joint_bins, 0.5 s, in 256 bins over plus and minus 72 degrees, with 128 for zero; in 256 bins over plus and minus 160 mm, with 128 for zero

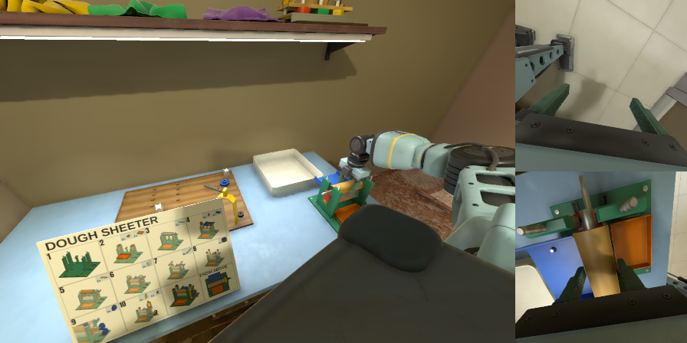R joints 100 84 -107 68 97 -74 87, 354 -691 942, 0 1 -100, -97 24 1, 57. L joints -5 15 -27 38 -159 18 -171, 14 323 417, -1 0 -100, 2 100 0, 110. Torso joints 503. Base. Camera 105 -49 1443, 67 -46 -59, -57 -82 0

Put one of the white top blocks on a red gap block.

133 131 133 133 122 119 126 131 128 128 128 128 128 128 128 255 128 128 128 128
